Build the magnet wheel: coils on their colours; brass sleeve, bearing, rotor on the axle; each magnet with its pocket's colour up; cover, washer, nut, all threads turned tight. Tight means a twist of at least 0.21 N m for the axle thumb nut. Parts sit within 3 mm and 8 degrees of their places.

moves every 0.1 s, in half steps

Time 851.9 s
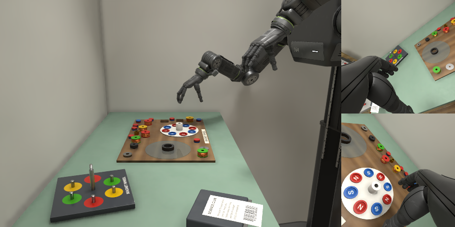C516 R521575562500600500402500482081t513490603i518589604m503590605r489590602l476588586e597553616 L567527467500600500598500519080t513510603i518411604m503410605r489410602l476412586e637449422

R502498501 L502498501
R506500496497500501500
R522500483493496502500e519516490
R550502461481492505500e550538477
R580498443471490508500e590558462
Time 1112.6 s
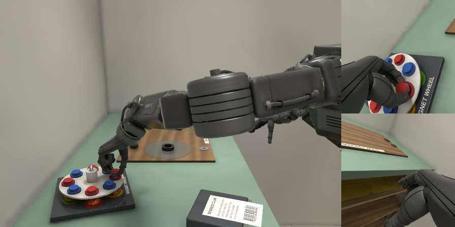C516 R592605531465593497442480579081t513490603i518589604m503590605r489590602l476588586e677603476 L462592428500600501596500470018t513476604i520446605m505445605r492464547l482465543e520528357

L503510499t501491498m500504499
L504510500t501490498
L504510500t501487496i499507498m500505498
hold
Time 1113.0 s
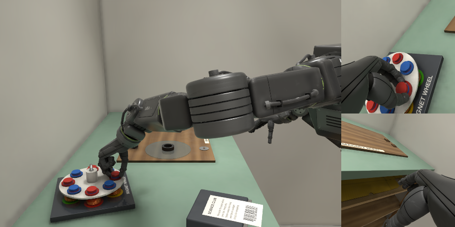C516 R592605531465593497442480579081t513490603i518589604m503590605r489590602l476588586e678603476 L462594429501600501596500470018t513477604i520446605m505445605r492464547l482465543e520528358

hold
L503498499
Lt502486496m500506498
hold
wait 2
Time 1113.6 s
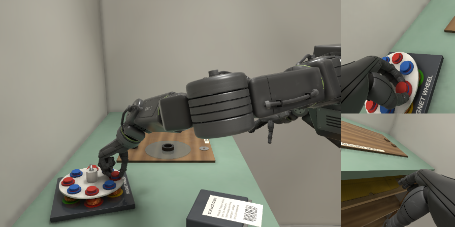C516 R592605531465593497442480579081t513490603i518589604m503590605r489590602l476588586e677603476 L462594428500600501596500470018t513477604i520446605m505445605r492464547l482465543e520528358

hold
L502498501500498500500
hold
L501498503500496500500
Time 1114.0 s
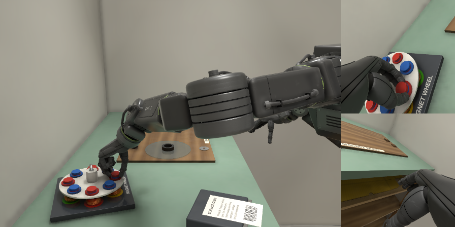C516 R592605531465593497442480579081t513490603i518589604m503590605r489590602l476588586e677603476 L462594429501600501596500471018t513477604i520446605m505445605r492464547l482465543e520528358

hold
L501498503500496500500
hold
hold
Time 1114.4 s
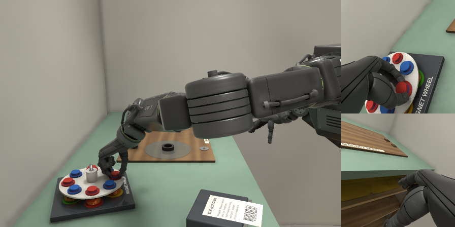C516 R592605531465593497442480579081t513490603i518589604m503590605r489590602l476588586e677603476 L462594429501600501596500473018t513477604i520446605m505445605r492464547l482465543e520528358

hold
Lt502489497i499506498m500505498
Lt501496499i500502499m500502499
Lt500501500i500499500m500499500
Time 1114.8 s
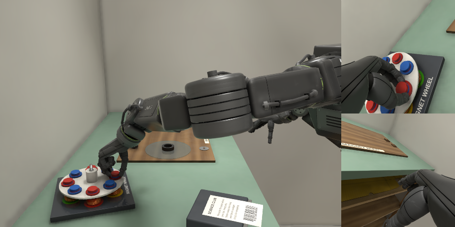C516 R592605531465593497442480579081t513490603i518589604m503590605r489590602l476588586e677603476 L461594429501600501596500473019t513477604i521446605m505445605r492464547l482465543e520528358

Li500499500m500498500
Lt500502500i500498500m500498500
Lt500502500i500497500m500497500
Lt500506500i500493500m500494500r500501501l500501501
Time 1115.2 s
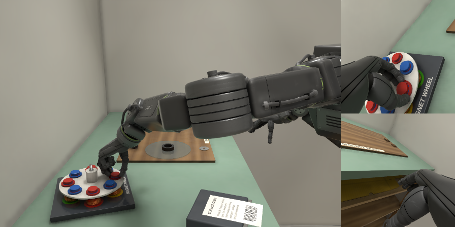C516 R592605531465593497442480579081t513490603i518589604m503590605r489590602l476588586e677603476 L462594429501600501596500473024t513480604i521443605m505442604r492464547l482465543e520528358

Lt500511500i499486500m500488500r500502503
Lt500513500i499485500m500485500r500501505l500501503
L504498500m500490500l500501503
Li500495500r500500502l501501505
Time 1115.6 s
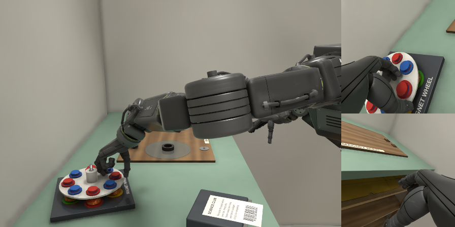C516 R592605531465593497442480579081t513490603i518589604m503590605r489590602l476588586e677603476 L462594429501600501596500473051t513492604i520428605m505428605r492466551l482466546e520528358

Lt500503500r500499503
Ll500500502
Lr500500502l500500502
L502494501r500500501
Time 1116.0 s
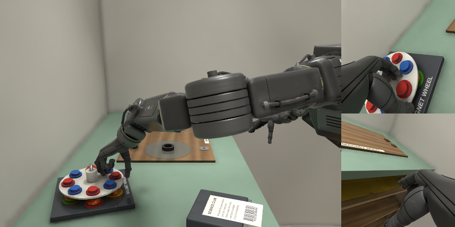C516 R592605531465593497442480579081t513490603i518589604m503590605r489590602l476588586e677603476 L462594429501600501596500473054t513494604i520427605m505428605r492465554l482467549e520528358

L502480501
L505460504r500501501
L516438524500506500500
L530428550500514500500
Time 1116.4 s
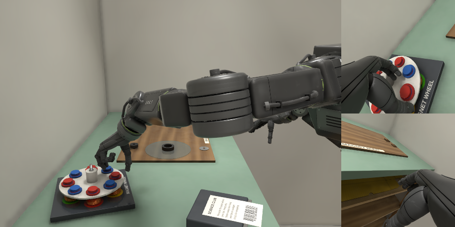C516 R592605531465593497442480579081t513490603i518589604m503590605r489590602l476588586e678603476 L462588430501600501596500472054t513494604i520427605m505428605r492466555l482467550e520528358

L546448585499522502500
L559476611499530502500
L568500628499536502500
L572512634500540500500
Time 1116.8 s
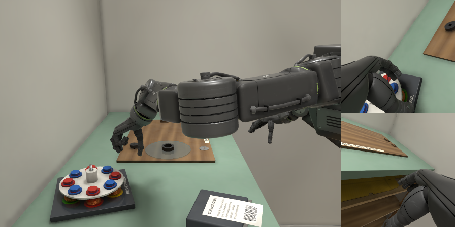C516 R592605531465593497442480579081t513490603i518589604m503590605r489590602l476588586e677603476 L471584447500600501591500457054t513494604i520427605m505428605r492466555l482467550e516530363

L573516636500542500500
L573516636500544500500
L575518637500544500500e464532598
L573518636500544500500e468528597
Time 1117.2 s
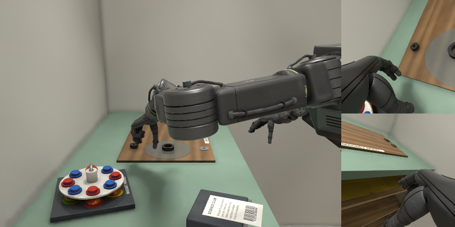C516 R592605531465593497442480579081t513490603i518589604m503590605r489590602l476588586e677603476 L481587468500600500578500438054t513494604i520427605m505428605r492466555l482467550e510535376

L575518637500542500500
L573520636500538500500
L570524628502534501500
L564534617502528501500
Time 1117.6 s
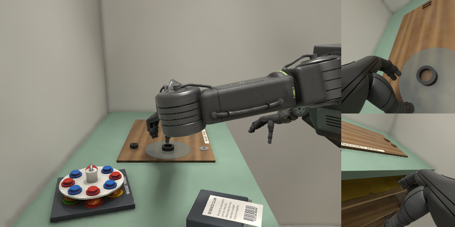C516 R592605531465593497442480579081t513490603i518589604m503590605r489590602l476588586e678603476 L492591489500600500564499423054t513494604i520427605m505428605r492466555l482467550e506540393

L548542585502520501500
L532544551
L516534524
L508520507500502500500
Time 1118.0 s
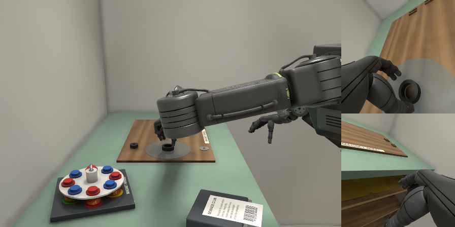C516 R592605531465593497442480579081t513490603i518589604m503590605r489590602l476588586e678603476 L497597497500600500559500419054t513494604i520427605m505428605r492466555l482467550e506544403

hold
hold
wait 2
L503508499
L503518499
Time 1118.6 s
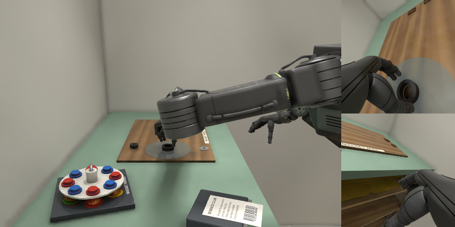C516 R592605531464593497442480579081t513490603i518589604m503590605r489590602l476588586e678603476 L497598497500600500559500419054t513494604i520427605m505428605r492466555l482467550e506545403

L503526499
L503526499
L503520499
hold
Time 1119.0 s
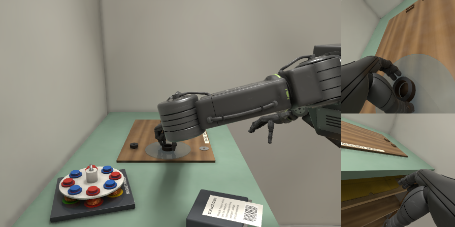C516 R592605531465593497442480579081t513490603i518589604m503590605r489590602l476588586e678603476 L497602497500600500559499419054t513494604i520427605m505428605r492466555l482467550e507547403

hold
hold
hold
Lt500497500i500504500m500503500
Lt500491500i500506500m500508500
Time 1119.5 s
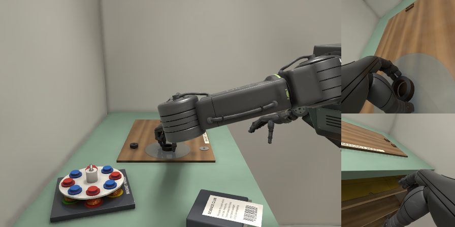C516 R592605531465593497442480579081t513490603i518589604m503590605r489590602l476588586e678603476 L497603497500600500559500419051t513493604i520429605m505429605r492466555l482467550e507547403

Lt500489500
Lt500495500i500505500
Lt500501500i500505500m500499500
Li500505500
Lt500487498m500506499l500500499
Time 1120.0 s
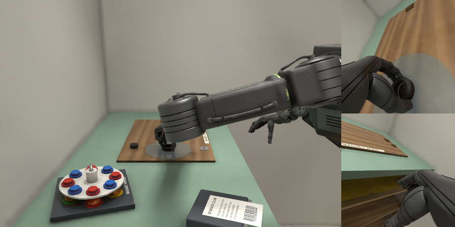C516 R592605531465593497442480579081t513490603i518589604m503590605r489590602l476588586e678603476 L497603497500600500559500419042t513490605i520436605m505433605r492466555l482467550e507547403

Lt502471493i499510498m500513497r500500498l500500498
L503494499t504461487i498516497m499518495l501500498
L503480499t503467490i498515497m499515496r500500497l501500498
L500464496t502474493i499513498m500514497l501500498e495480496
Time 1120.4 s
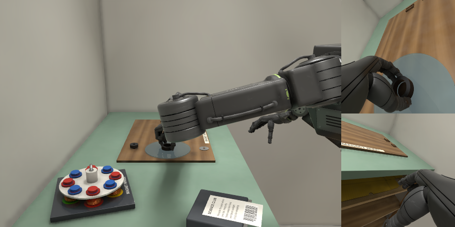C516 R592605531465593497442480579081t513490603i518589604m503590605r489590602l476588586e678603476 L497602497500600500559500419037t513485604i520435605m505434605r492466553l483467548e507547403

L486448475t502476494r500500498e493468474
L468438449499498502500t501479495i499512498m500513497r500500498l500500498
L447440421500496500500i498511498m500512497r500500498l500500498
L434448401500494500500t501480495i498510498m499511497r500500498
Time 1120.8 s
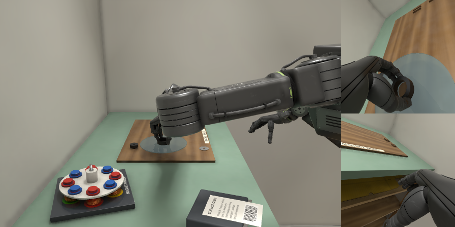C516 R592605531464593497442480579081t513490603i518589604m503590605r489590602l476588586e678603476 L492593490500600500560500420038t513486605i520435605m505435605r492467550l482467545e506542397

L425454389500492500500r500500498l500500498
L423458384500492500500t501482496i499509498m500510497
L423460384500492500500t501480495i499510498m500511497r500499498l500499499
L423460384500490500500t502477495i499511498m500512497
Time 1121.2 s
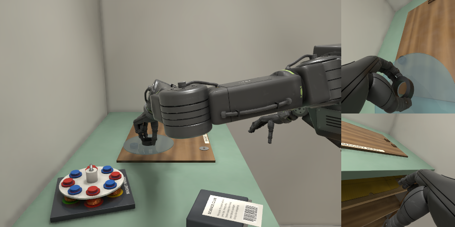C516 R592605531464593497442480579081t513490603i518589604m503590605r489590602l476588586e678603476 L480587473500600500563500422038t513486604i520435605m505435605r492466548l482466544e508537382

L423460384500490500500t502475493i499512498m500513496
L423460384499490502500t502473493i499513498m500514496r499499499l500499499
L421460383499490502500
L423460384499490502500
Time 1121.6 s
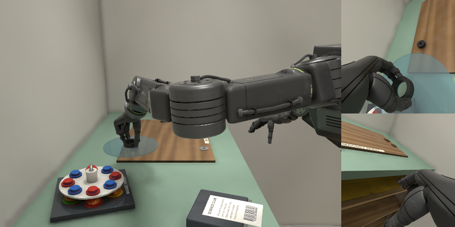C516 R592605531464593497442480579081t513490603i518589604m503590605r489590602l476588586e678603476 L467581455500600500567500426038t513486604i520436605m505435605r491465547l482465543e513532370

L423458384500490500500t502474493m500513496r500499500
L423458384500492500500t501476494i499511498m500512497
L423462384500492500500t501477495r500499500
L424470386t501478495i499510498m500511497
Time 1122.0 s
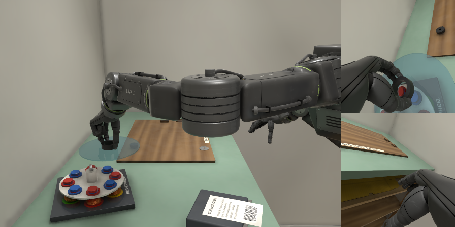C516 R592605531464593497442480579081t513490603i518589604m503590605r489590602l476588586e678603476 L455576437500600500570500429038t513486604i520436605m505435605r492464547l482465543e517528362

L435500402499494502500t501479495
L449534422
L468552451499496502500
L485554473t502478495
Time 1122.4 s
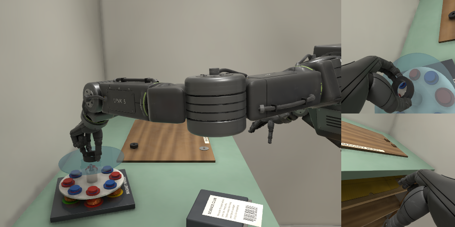C516 R592605531465593497442480579081t513490603i518589604m503590605r489590602l476588586e678603476 L447580425500600500572500430038t513486604i520436605m505435605r492464547l482465543e519528359

L495536490
L501520496
hold
hold
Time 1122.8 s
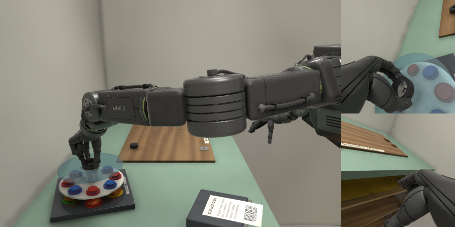C516 R592605531465593497442480579081t513490603i518589604m503590605r489590602l476588586e678603476 L447584425500600500572500431038t513486604i520436605m505435605r492464547l482465543e519528360

hold
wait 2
L504502500498500499500
L504506500
L504510500
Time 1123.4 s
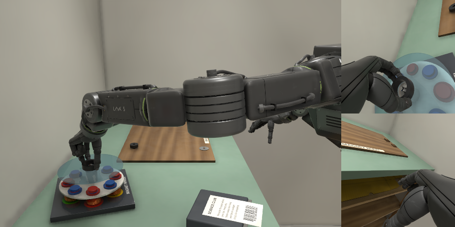C516 R592605531465593497442480579081t513490603i518589604m503590605r489590602l476588586e678603476 L447585425500600500572500431038t513486604i520436605m505435605r492464547l482465543e518528360

L504510501497500501500
L502510501
L502510501
L503512499
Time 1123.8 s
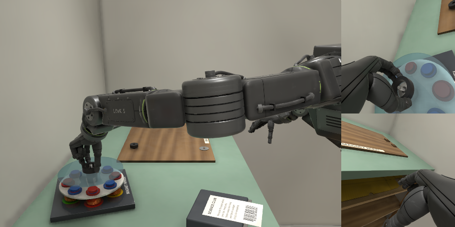C516 R592605531465593497442480579081t513490603i518589604m503590605r489590602l476588586e678603476 L447587425500600499572499431038t513486604i520436605m505435605r492464547l482465543e518529360

L504512500
L504514500
L504514501
L502514501
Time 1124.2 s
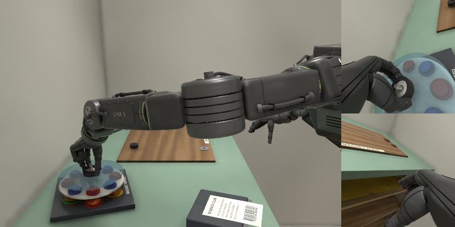C516 R592605531465593497442480579081t513490603i518589604m503590605r489590602l476588586e678603476 L447589425500600499572499431038t513486604i520436605m505435605r492464547l482465543e518529361

L503514499
L503510499
hold
hold
Lt502478495i498510498
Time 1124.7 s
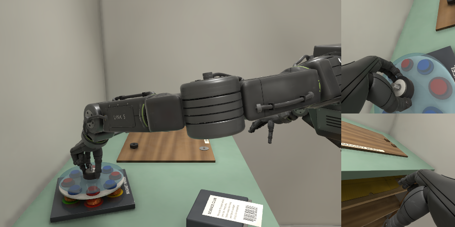C516 R592605531465593497442480579081t513490603i518589604m503590605r489590602l476588586e678603476 L447591425500600499572499431039t513487605i520435605m505435605r492464547l482465543e518529361

Lt501490499i499505500m500506499
Lt500501500i501500500m500500501
L503500499i500499500m500499500
Lt500501500i500498500m500498500
Lt500501500i500498500m500497500
Lt500503500i500496500m500496500
Lt500507500i500492500m500492500r500501503l500502502
Lt500506500i499491500m500491500l500502504
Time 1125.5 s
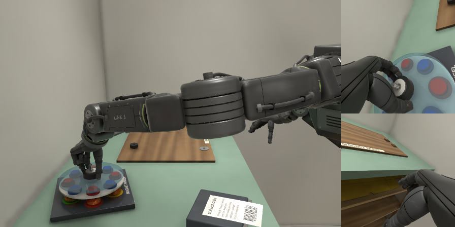C516 R592605531464593497442480579081t513490603i518589604m503590605r489590602l476588586e677603476 L447591424500600499572499431051t513492605i520429605m505429605r492465549l482466544e518529361

Lt500504500i499492500m500492500r500503504
Lt500501500r500501505
L505490504i500499500l500499503
L509476506t500497500i500501500m500501500r500499504l501500504
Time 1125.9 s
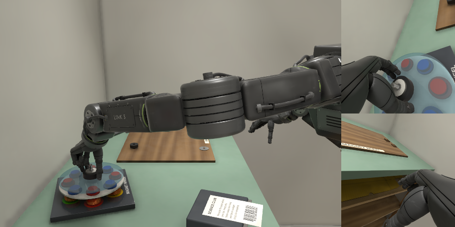C516 R592605531465593497442480579081t513490603i518589604m503590605r489590602l476588586e677603476 L447591425500600499572499431058t513494605i520423605m505423605r492466554l482467548e518529361

L519458516502500501500t500487499i500506500m500507500r500500501l501500502
L536444529503500499500t501476497i499512500m500513499r500500498l501500499
L544442535t500503500i500502500m500502500r500500501l500500501
L543450534r500500501l500500501
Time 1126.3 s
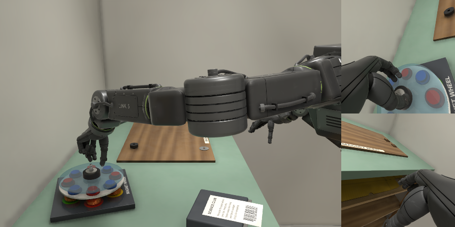C516 R592605531465593497442480579081t513490603i518589604m503590605r489590602l476588586e678603476 L451583429500600499572500431039t513483604i519431605m505431605r492466554l482467549e519528359

L532464523
L520478514502500501500
L510490506
hold
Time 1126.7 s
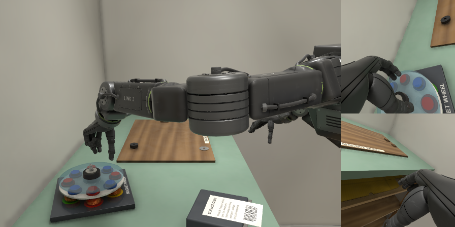C516 R592605531465593497442480579081t513490603i518589604m503590605r489590602l476588586e677603476 L454580431500600500572500431053t513494605i520427605m505427605r492466555l482467550e519527358

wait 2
Lt500501500i500499500m500501500
Lt500505501i499495501m499511497
Lt500511500i496489500m499526484
Lt500514499i495487499m500533465
Lt500512498i494489498m500524463
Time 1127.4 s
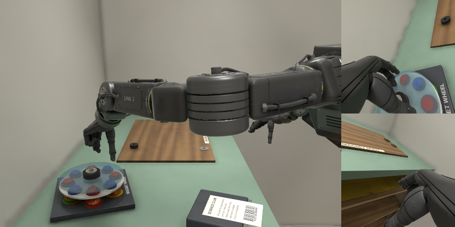C516 R592605531465593497442480579081t513490603i518589604m503590605r489590602l476588586e678603476 L454580431500600500572500431056t513504605i516417606m504453589r492466555l482467550e519527358

hold
Li498498499
Lm500501496
Li500501500
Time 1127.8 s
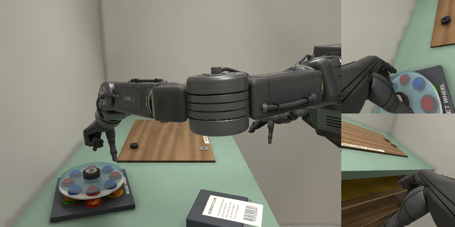C516 R592605531465593497442480579081t513490603i518589604m503590605r489590602l476588586e678603476 L454580431500600500572500431060t512510603i513412604m505463564r492466555l482467550e519527358

L510500506t500494501i500506501
L523502518500502500500t500491499i500511494
L546506537500504500500t500488495i500510491
L567510559500508500500t500487488i500508488
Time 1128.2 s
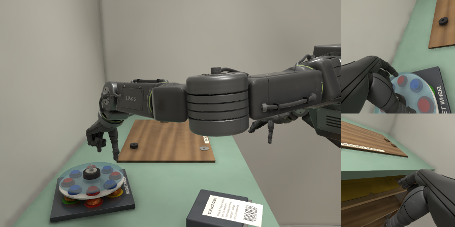C516 R592605531465593497442480579081t513490603i518589604m503590605r489590602l476588586e678603476 L457581433500600500572500430044t513501603i513426602m505464562r492466555l482467550e519527359

L589514576500510500500t500488488i500506489
L601518587500514500500t500495493i500503494
L608518592500516500500t500497497i500500499
L611520595500518500500t500494499i500505499m500500499r500500499l500500499
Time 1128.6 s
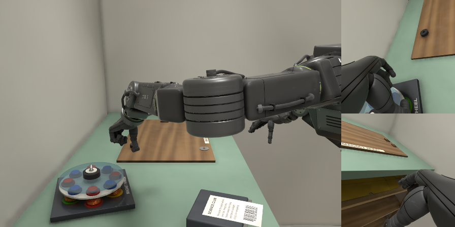C516 R592605531465593497442480579081t513490603i518589604m503590605r489590602l476588586e677603476 L470583446500600500567500426031t513491592i513430592m505464562r492466555l482467550e518529361

L613520596500520500500t500499498i500501499m500499500r500500501l500500501e473520541
L614520598500520500500t500495500i501506498m500500499r500500499l500500499e470522550
L613518596501520498500t500502500i500499500m500500501r500500501l500500501e469520557
L613520596501522498500t500501500
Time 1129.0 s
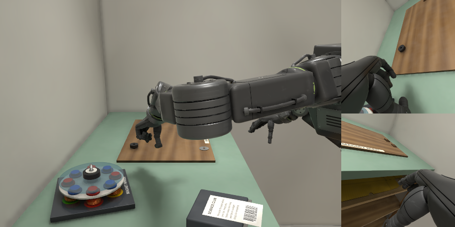C516 R592605531465593497442480579081t513490603i518589604m503590605r489590602l476588586e678603476 L487587461500600500559500420025t513487591i513435591m505464562r492466555l482467550e514532368

L613518596500522500500
L613520596500522500500t500501499
L612520598502520501500
L613520596503520499500
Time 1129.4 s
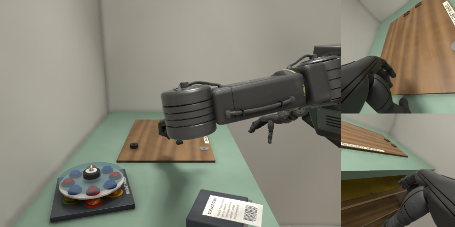C516 R592605531465593497442480579081t513490603i518589604m503590605r489590602l476588586e677603476 L504590475500600500550500413028t513489591i513432592m505464563r492466556l482467550e509537380

L613520596501520498500
L615520597500518500500
L610524592500516500500e494540618
L601532587500514500500e501538612
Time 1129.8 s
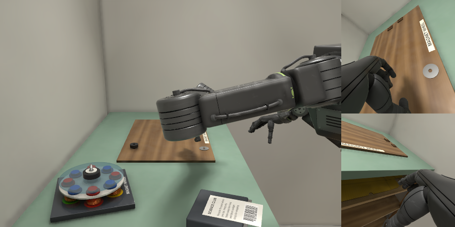C516 R592605531465593497442480579081t513490603i518589604m503590605r489590602l476588586e677603476 L521593490500600500541500409028t513489590i513432592m505464563r492466556l482467550e506544397

L579540567
L550546541502506501500
L527540519
hold
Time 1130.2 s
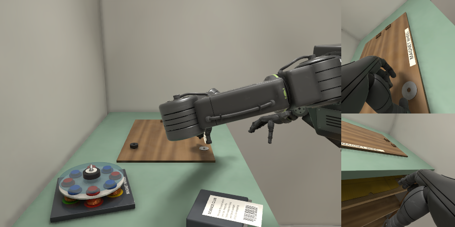C516 R592605531464593497442480579081t513490603i518589604m503590605r489590602l476588586e678603476 L530600499500600500537500407028t513489590i513432592m505464563r492466556l482467550e507549408

hold
hold
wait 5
L501500498
hold
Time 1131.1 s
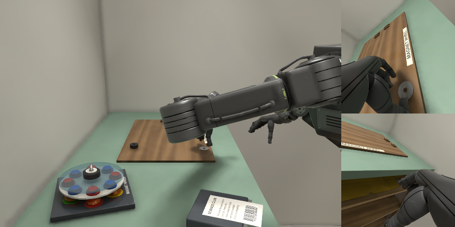C516 R592605531464593497442480579081t513490603i518589604m503590605r489590602l476588586e678603476 L531602499500600500537500407028t513489590i513432592m505464563r492466556l482467550e508550408

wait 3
L501502498
L502506501
L502512501
L502514501
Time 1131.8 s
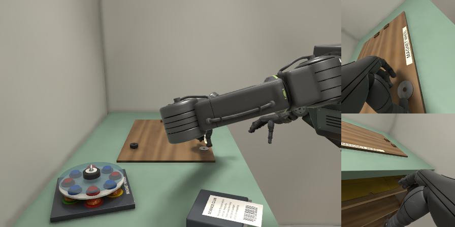C516 R592605531464593497442480579081t513490603i518589604m503590605r489590602l476588586e678603476 L531603499500600500537500407028t513489590i513432592m505464563r492466556l482467550e508550408

L503514499
L501514498
L501514498
L501516498
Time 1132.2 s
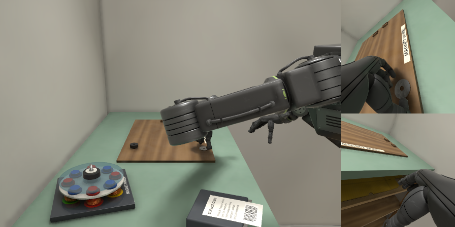C516 R592605531464593497442480579081t513490603i518589604m503590605r489590602l476588586e678603476 L531605499500600500537500407028t513489590i513432592m505464563r492466556l482467550e508551408

L503516499
L503516499
L503514499
L503498499i500499500
